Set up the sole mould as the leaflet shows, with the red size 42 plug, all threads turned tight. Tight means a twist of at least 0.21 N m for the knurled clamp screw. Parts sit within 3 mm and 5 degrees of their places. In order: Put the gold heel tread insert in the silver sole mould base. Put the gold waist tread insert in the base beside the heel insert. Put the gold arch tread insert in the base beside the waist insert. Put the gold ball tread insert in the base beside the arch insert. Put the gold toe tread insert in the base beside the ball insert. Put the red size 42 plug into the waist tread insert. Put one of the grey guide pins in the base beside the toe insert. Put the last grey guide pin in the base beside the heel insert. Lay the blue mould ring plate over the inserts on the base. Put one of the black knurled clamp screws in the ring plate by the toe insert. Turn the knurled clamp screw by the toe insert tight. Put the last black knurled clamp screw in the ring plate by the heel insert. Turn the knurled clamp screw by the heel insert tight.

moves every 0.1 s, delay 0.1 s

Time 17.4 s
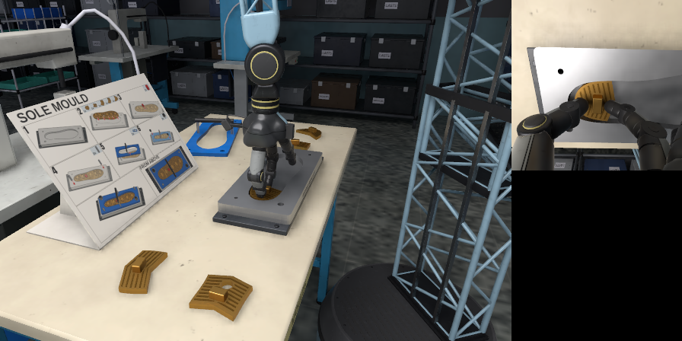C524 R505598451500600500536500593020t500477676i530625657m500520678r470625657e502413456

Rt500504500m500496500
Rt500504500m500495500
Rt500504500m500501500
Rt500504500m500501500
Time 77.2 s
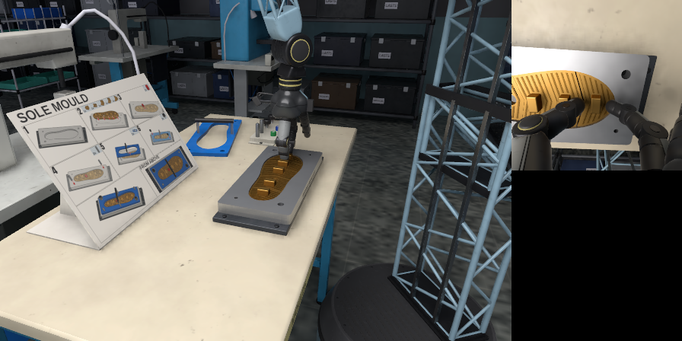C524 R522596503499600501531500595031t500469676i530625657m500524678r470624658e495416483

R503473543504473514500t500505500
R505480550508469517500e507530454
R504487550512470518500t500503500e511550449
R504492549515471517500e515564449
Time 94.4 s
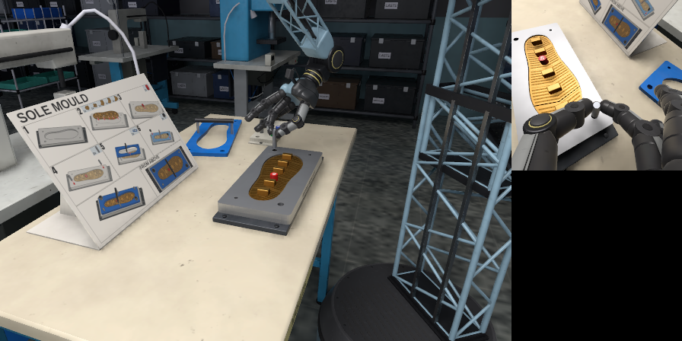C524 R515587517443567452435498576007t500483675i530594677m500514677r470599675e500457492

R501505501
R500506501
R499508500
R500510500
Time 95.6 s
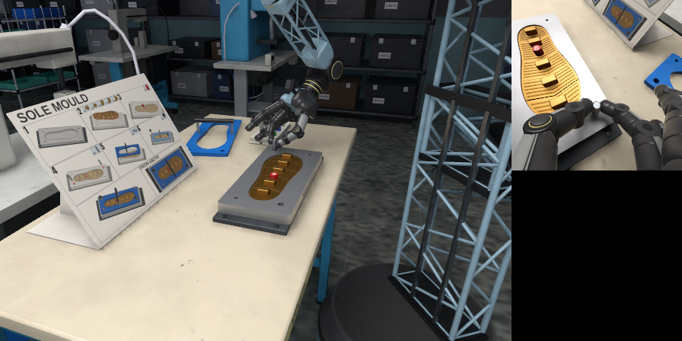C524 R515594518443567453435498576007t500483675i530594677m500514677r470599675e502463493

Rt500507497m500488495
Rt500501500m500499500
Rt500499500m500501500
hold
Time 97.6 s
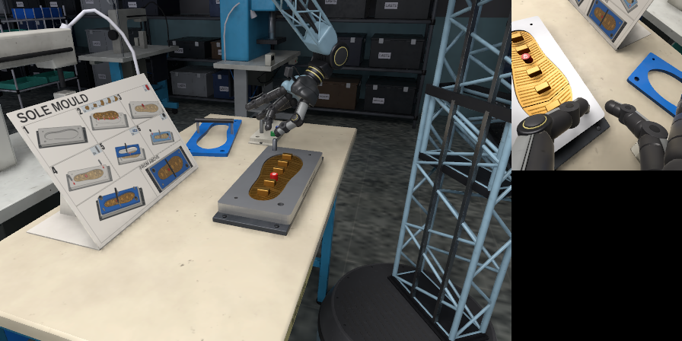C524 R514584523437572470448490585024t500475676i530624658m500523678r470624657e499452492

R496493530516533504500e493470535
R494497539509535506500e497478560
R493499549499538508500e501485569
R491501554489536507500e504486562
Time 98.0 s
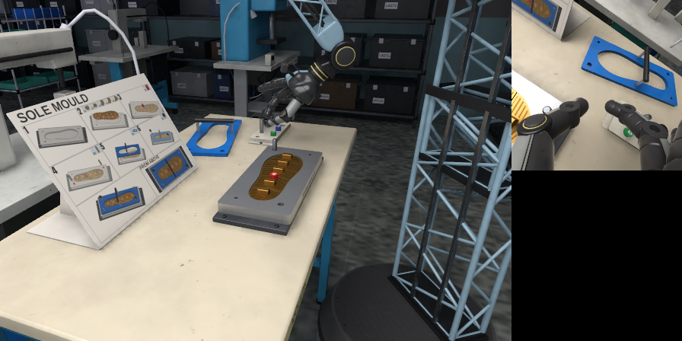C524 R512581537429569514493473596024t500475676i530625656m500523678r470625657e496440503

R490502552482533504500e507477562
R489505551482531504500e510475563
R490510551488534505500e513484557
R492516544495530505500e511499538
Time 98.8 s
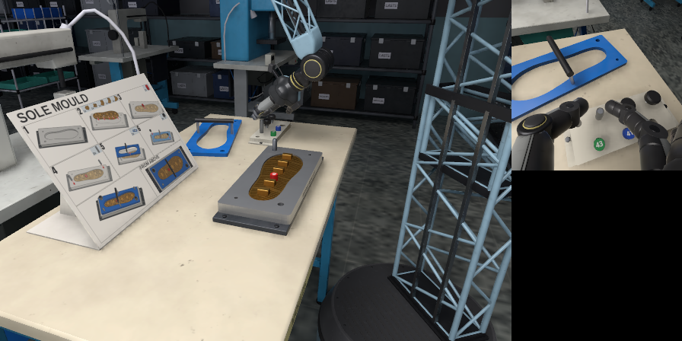C524 R505589570442566547563500577024t500475676i530625656m500523678r470625657e502435540

hold
hold
R500500500
R502503501
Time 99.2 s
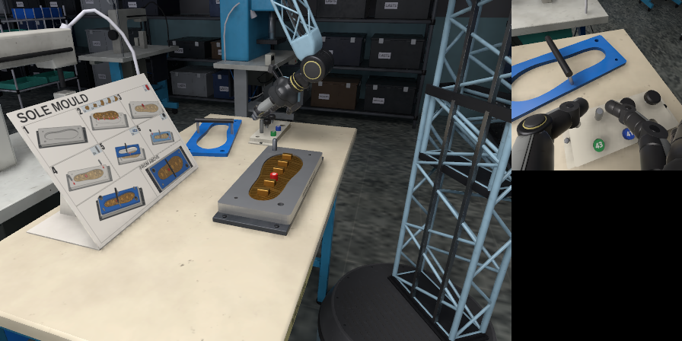C524 R506589570442566548563500577024t500475676i530625656m500523678r470625657e502436539

R504507502
R505510501
R503511501499500500500
R501511500
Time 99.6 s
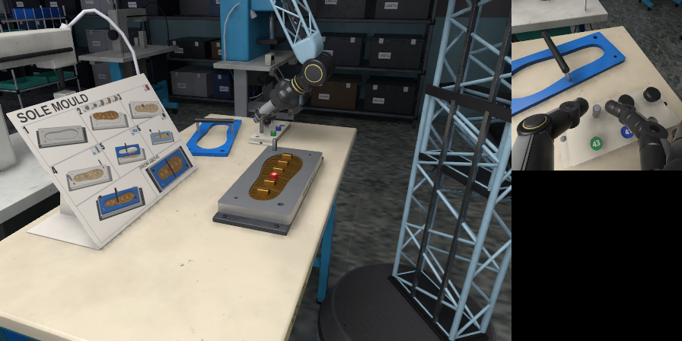C524 R507593570442566547563500577024t500475676i530625656m500523678r470625657e503440540

R500511500
R500509500
R500504500
hold
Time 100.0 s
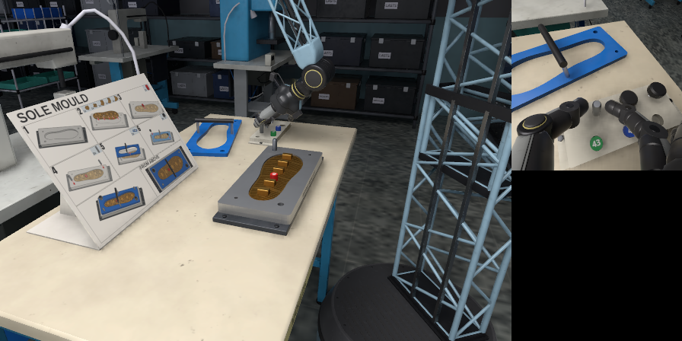C524 R507596570442566547563500577024t500475676i530625656m500523678r470625657e504443541

hold
Rt500503500m500498500
Rt500504500m500494500
Rt500504500m500491500
Rt500504500m500496500
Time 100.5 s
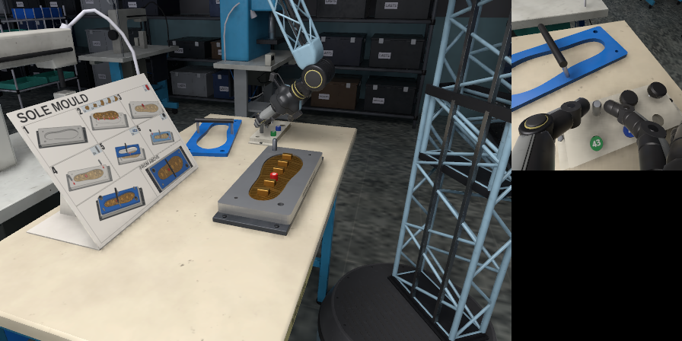C524 R507596570442567547563500577018t500478676i530625656m500519678r470625657e504443541

Rt500504500m500496500
Rt500504500
Rt500503499i500499501m500495498
Rt500510496i500494505m500483493r500495504
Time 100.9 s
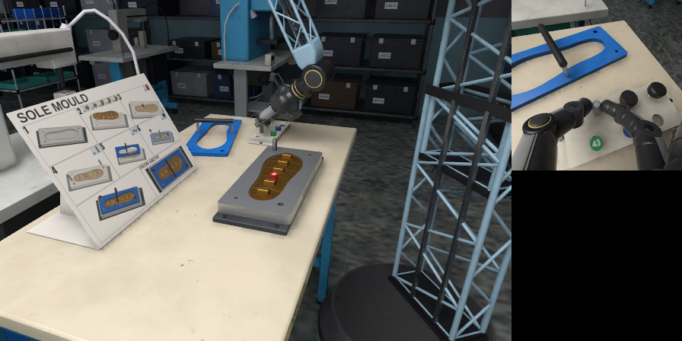C524 R507596570442567547563500577011t500481676i530625656m500516678r470625657e504443541

Rt500517492i500493506m500472486r500493506
Rt500518492i500493506m500472486r500492506
R500499500t500518492i500492506m500472486r500492506
R500498500i500492506r500492506
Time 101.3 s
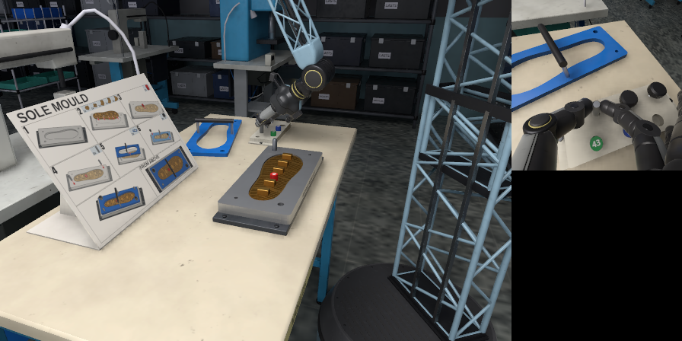C524 R507596570442567547563500577007t500483675i530617664m500514677r470616664e504443541

R500492499i500492506m500473487r500492505
R500483499t500517493i500492505r500492505
R501474490i500492505r500492505e493477491
R502469474t500516493i500492505m500474487r500492504
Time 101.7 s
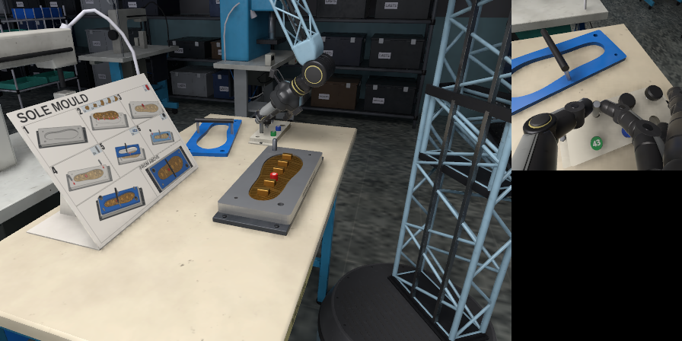C524 R507590569442567547563500577007t500483675i530606671m500514677r470606670e503437540

R502470456i500492504r500492504
R503476445r500493504
R504482439t500515494m500475488
R504487437i500496502r500495503e490497462
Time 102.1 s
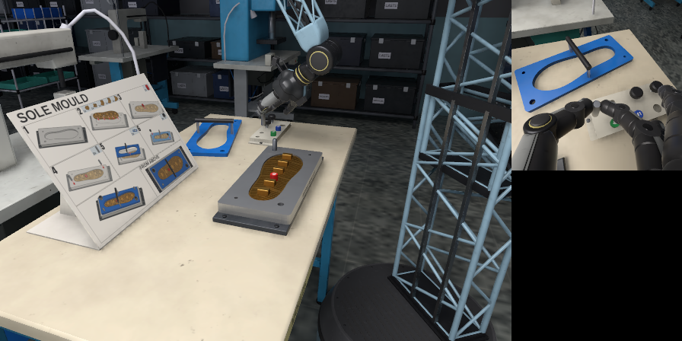C524 R508581553442567547563500578007t500483675i530599675m500514677r470598674e500431533

R504490437e491501459
R504492436
R504493437
R504495437
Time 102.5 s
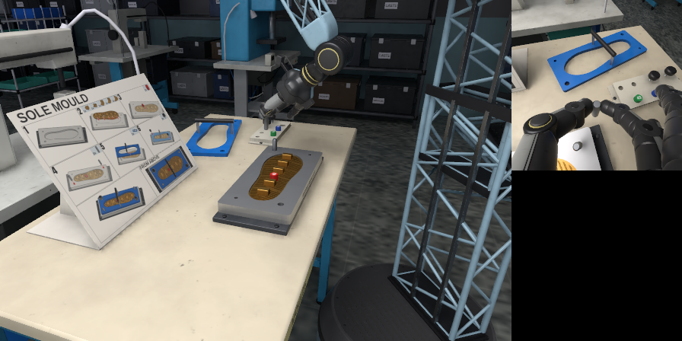C524 R510577527442567547563500577007t500483675i530595676m500514677r470595676e496430517

R504496437
R504498436
R504498436
R504500436
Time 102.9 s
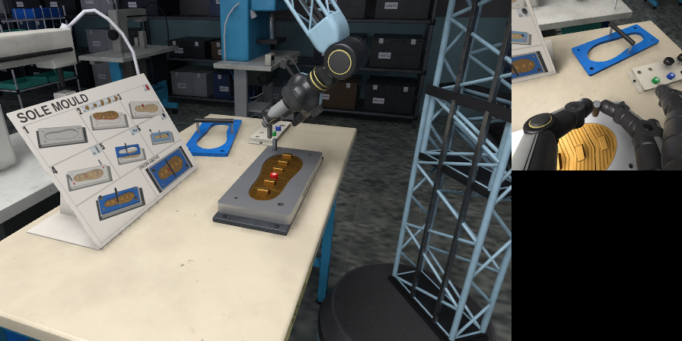C524 R512575499442567547564500577007t500483675i530595676m500514677r470594677e495434499

R503500436
R504501437
R504502437
R504504437
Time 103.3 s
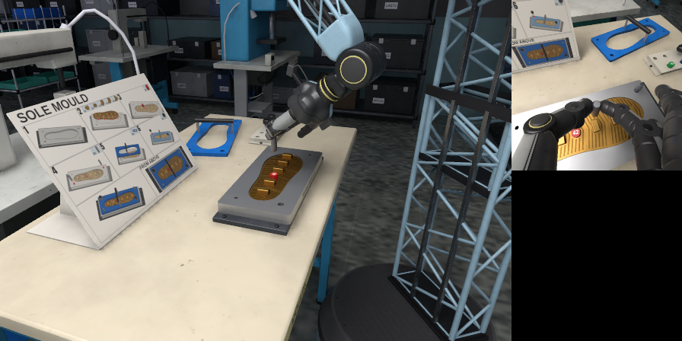C524 R514576473442567548564500577007t500483675i530595676m500514677r470594677e497438483

R503505436499499501500
R504507436
R504509438
R504513441
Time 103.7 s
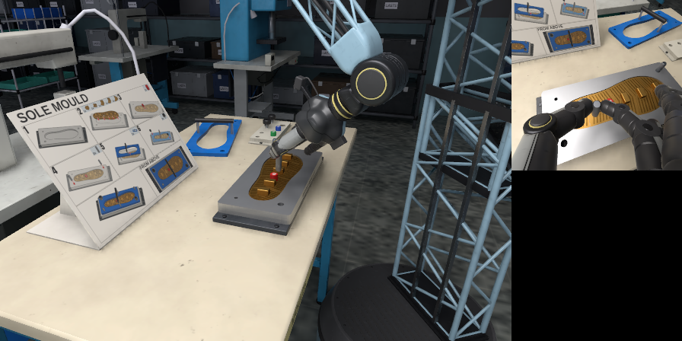C524 R516578448442566547563501577007t500483675i530595676m500514677r470594677e501444466

R503516452
R502519468
R501515484
R501508495
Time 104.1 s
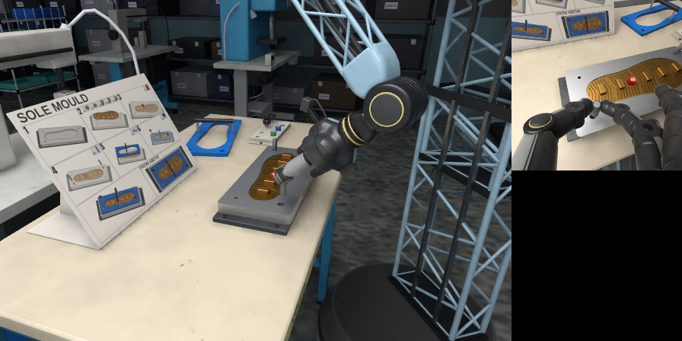C524 R517585433442566547563501577007t500483675i530595676m500514677r470594677e506451456

hold
R500500500
hold
hold
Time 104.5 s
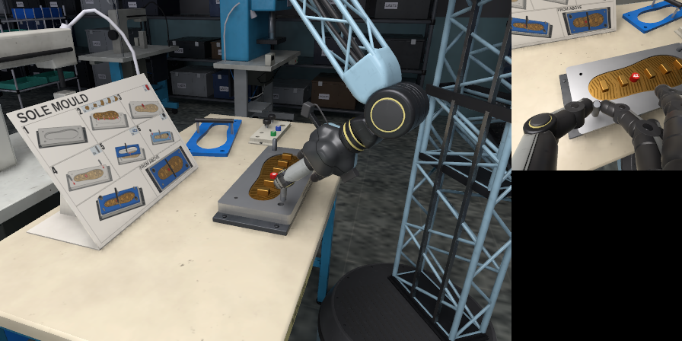C524 R517586433442566547563501578007t500483675i530595676m500514677r470594677e506451456

R498499501501500499500
R495500501502500498500
R495502500502500498500
R498504500
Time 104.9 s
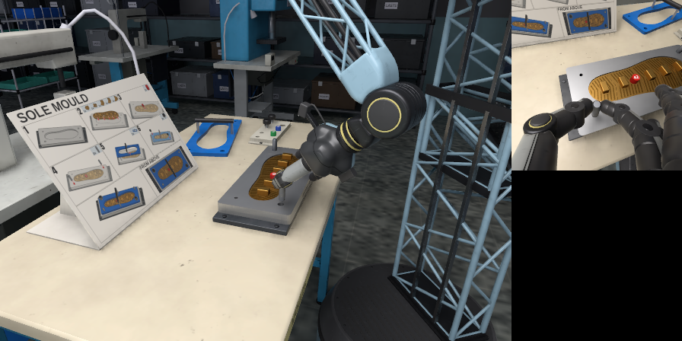C524 R515586433443567548563499578007t500483675i530595676m500514677r470594677e506451456

R500504500
R500503500
R500504500
R500505500
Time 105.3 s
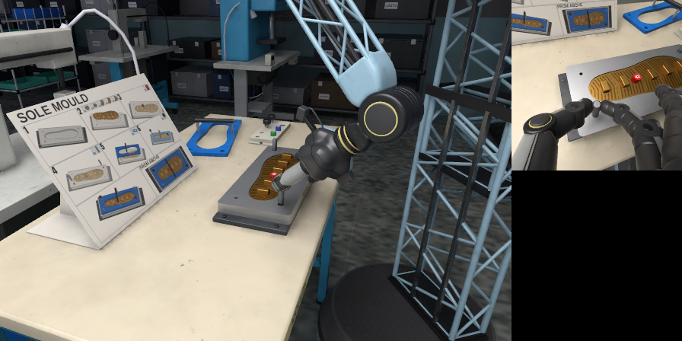C524 R515588433443567548563498578007t500483675i530595676m500514677r470594677e506452456

R501507501
R501508501
R501510501
R500510500
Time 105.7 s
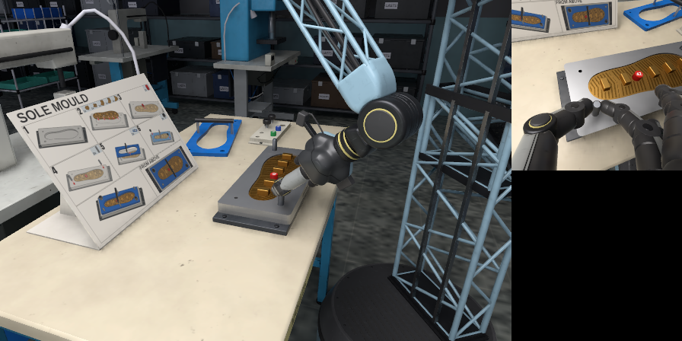C524 R515590433443567548563498578007t500483675i530595676m500514677r470594677e507454455

R500509500
R500507500
R500504500
hold
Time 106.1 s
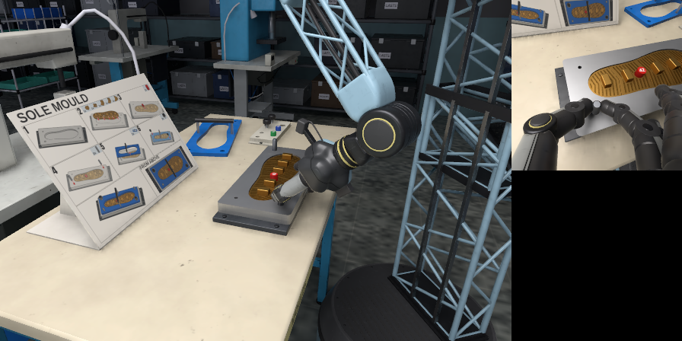C524 R515594433443566548563498578007t500483675i530595676m500514677r470594677e508457455

hold
hold
R500500500t500507498m500487495
Rt500501500m500499500
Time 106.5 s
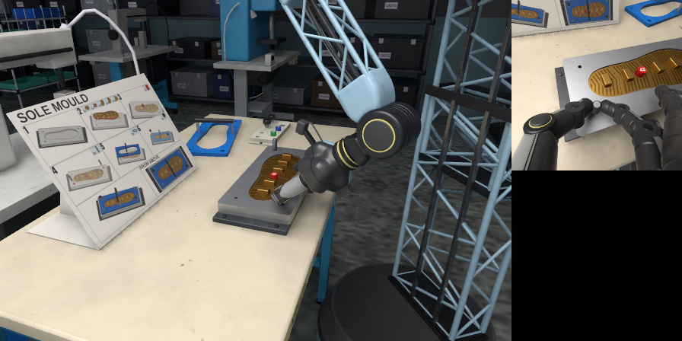C524 R515594433443567548563498578008t500483675i530595676m500514677r470594677e508457455

Rt500499500m500501500
hold
Rt500499499m500500499
Rt500499499m500500499
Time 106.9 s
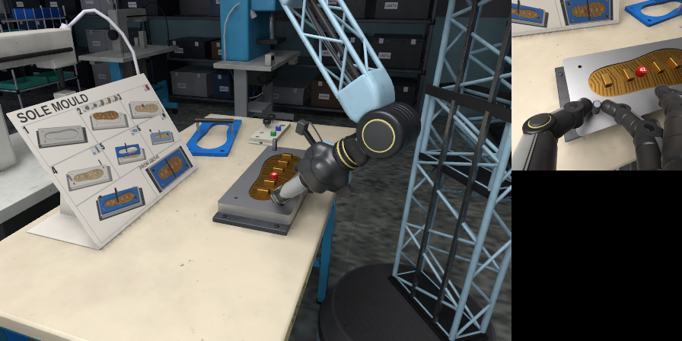C524 R515594433443567548563498578012t500481675i530595676m500516678r470594677e508457455

Rt500495500i500502499m500504500r500502499
Rt500493500i500515492m500507500r500516492
Rt500495500i500520488m500505500r500523487
Rt500498500i500520487r500520487
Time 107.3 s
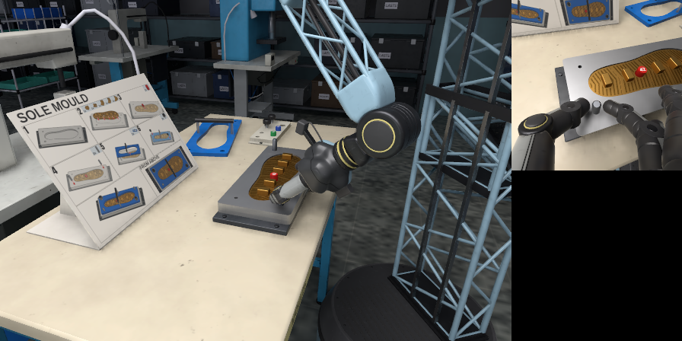C524 R515594433443567548563498578021t500476675i530604672m500521678r470604672e508457455

Rt500500501i500515489r500514489
Ri500510492r500508493
Ri500506495r500509492
R500499500r500505496
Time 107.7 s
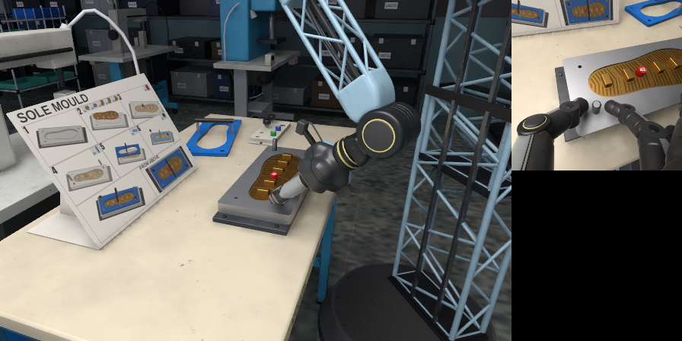C524 R515594433443567548563498578023t500475676i530623659m500522678r470620661e508457455

R500495500r500505496
R500488500i500501499
R500484500e495490505
R500483501r500502498
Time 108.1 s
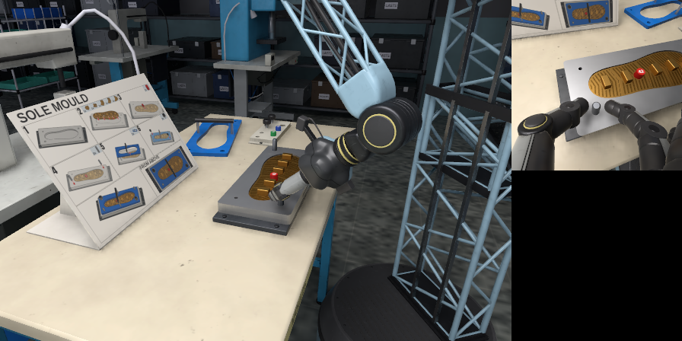C524 R515591433443567548563498578023t500476676i530624657m500522678r470623658e508455455

R500487501
hold
hold
hold
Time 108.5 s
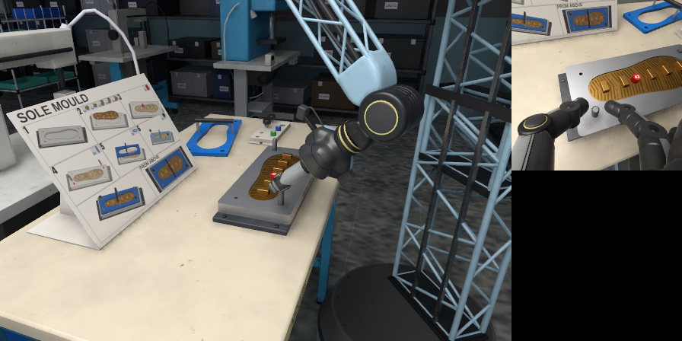C524 R515587433443567548563498578023t500476676i530625657m500522678r470623659e506452456

Rt500496502i500498502m500504502r500501499
Rt500480506i500491508m500520506r500493506
Rt500456506i500479515m500544505r500482512
Rt500441499i500472518m500549501r500474516
Ri500476513m500546494
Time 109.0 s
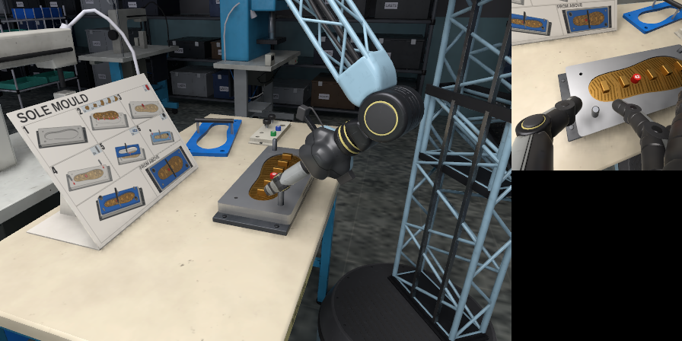C524 R515587433443567548563498578063t500457682i530616665m500543684r470615665e506452456

Ri500485507m500529494r500485507
Rt500484495
hold
Rt500495498
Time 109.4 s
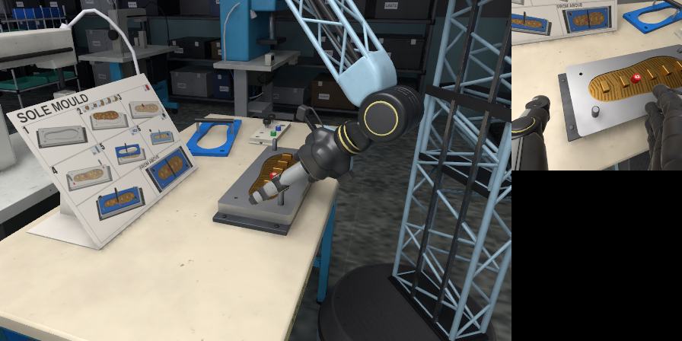C524 R515587433443567548563498578152t500410677i530591678m500590678r470591678e506452456

R499493503t500502499i500496500m500497500r500496500
R497482507499499499500t500507500i500493500m500493500r500493500
R492474519495497497500t500509500i500491500m500491500r500491500
R487474536489494495500t500510500i500490500m500490500r500490500
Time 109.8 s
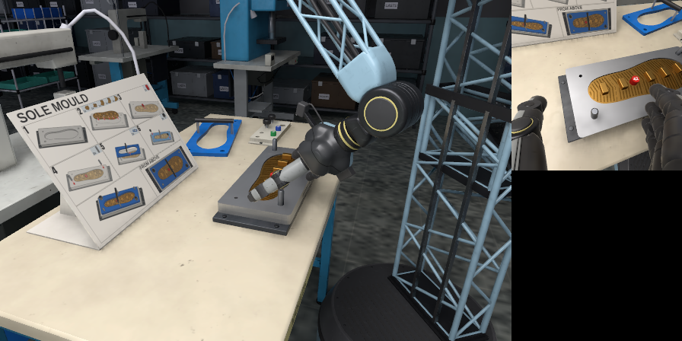C524 R514583435443568547562498578148t500413677i530585678m500584679r470585678e503445461

R483478549485491495500t500509499i500490499m500490499r500490499
R482483555483489497500t500508499i500490499m500490499r500490499
R482488555482488500500t500506499i500490500m500490500r500490500e488463572
R483491554483488503500t500506499i500490500m500490500r500490500e493469567
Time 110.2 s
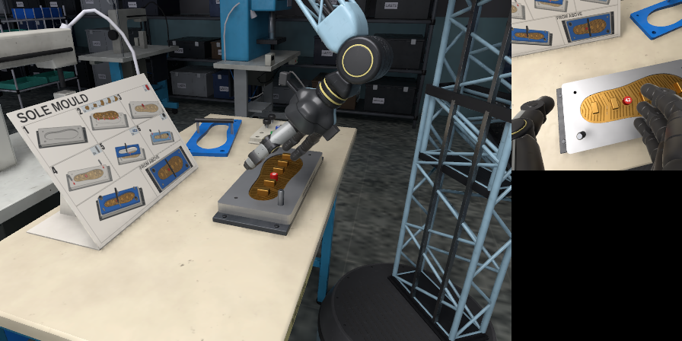C524 R508575453442578524552512585124t500424676i530571678m500571678r470571678e495428488

R483493554486488505500t500507499i500489500m500489500r500489500e498479563
R482494556490489507500t500508500i500489500m500489500r500489500
R480496559493490510500t500509500i500489500m500489500r500489500
R478497561498492511500t500509500i500489500m500489500r500489500
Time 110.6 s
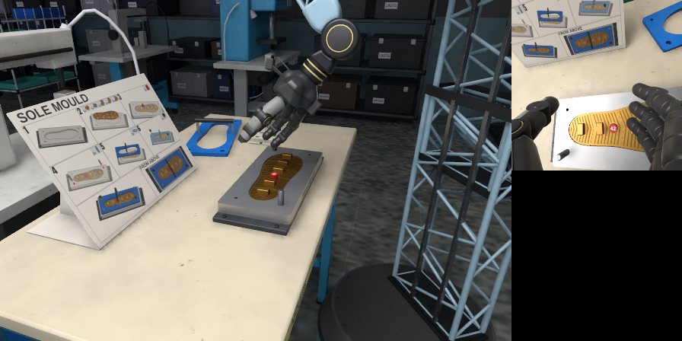C524 R500572474434576501537530588103t500431676i530558678m500558678r470558678e495422512

R477498562503494510500t500510500i500489500m500489500r500489500
R477499561508495507500t500510500i500488500m500489500r500488500e503494518
R477500561512497504500t500510500i500488500m500488500r500488500e501489507
R477501560514498500500t500510500i500488500m500488500r500488500e500483501
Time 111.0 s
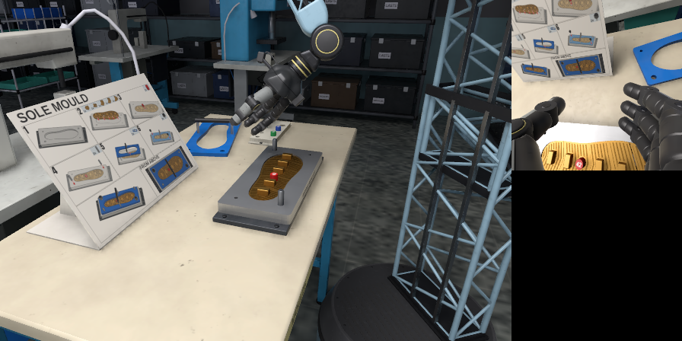C524 R491571498426567498525530592079t500442676i530544678m500544678r470544678e497420522

R476501561515500494500t500510500i500489500m500488500r500489500e501475501
R476502561515500488500t500511500i500495500m500495500r500495500e501466497
R476501559513499483500t500512500i500495500m500495500r500496500e502459495
R477502555510498479500t500512500i500496500m500496500r500496500e504459497
